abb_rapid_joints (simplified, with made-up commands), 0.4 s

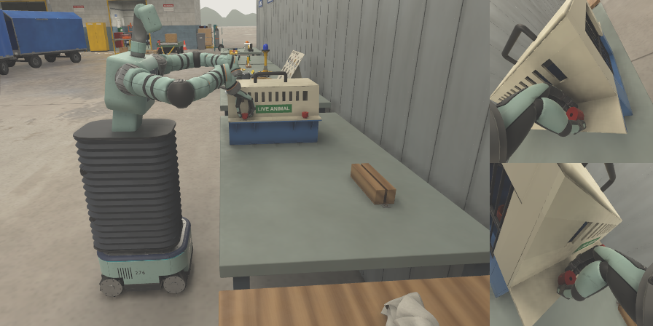R joints 74 67 -53 118 85 -85 74, 534 -164 147, 1 -3 -100, 94 35 0, 23, tips 12 19 105, 18 55 105, 3 55 105. L joints 79 73 -61 109 110 -61 14, 531 168 147, -1 -1 -100, -58 82 -1, 23, tips 14 -21 105, 18 -56 106, 3 -57 105. Torso joints 179. Base. Camera 460 -1630 507, 4 93 -37, 100 -5 -2
T_ROB_R: MoveAbsJ [74.1,67.0,-53.1,118.5,84.7,-85.4,73.6], v10, fine, tool0;
T_ROB_R: g_MoveTo 23.3;
T_ROB_R: Set_thumb [12.3,19.2,104.5];
T_ROB_R: Set_index [17.6,55.1,105.0];
T_ROB_R: Set_middle [3.1,55.0,105.5];
T_ROB_L: MoveAbsJ [79.0,73.3,-61.4,108.6,109.9,-60.9,14.2], v10, fine, tool0;
T_ROB_L: g_MoveTo 22.5;
T_ROB_L: Set_thumb [13.9,-21.3,104.7];
T_ROB_L: Set_index [18.0,-56.3,105.6];
T_ROB_L: Set_middle [3.1,-56.6,105.2];
Set_torso [179.0];
Set_base [0.0,0.0,0.0];

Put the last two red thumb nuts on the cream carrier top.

T_ROB_R: MoveAbsJ [68.1,69.7,-47.7,116.1,89.9,-70.8,43.5], v60, fine, tool0;
T_ROB_R: g_MoveTo 29.6;
T_ROB_R: Set_thumb [12.4,16.2,104.5];
T_ROB_R: Set_index [17.6,58.5,104.9];
T_ROB_R: Set_middle [3.1,58.4,105.4];
T_ROB_L: MoveAbsJ [77.9,76.9,-63.3,120.6,80.2,-58.0,55.0], v150, fine, tool0;
T_ROB_L: g_MoveTo 31.3;
T_ROB_L: Set_thumb [13.8,-16.3,104.7];
T_ROB_L: Set_index [18.0,-61.3,105.7];
T_ROB_L: Set_middle [3.1,-61.6,105.4];
Set_base [0.0,0.1,0.0];
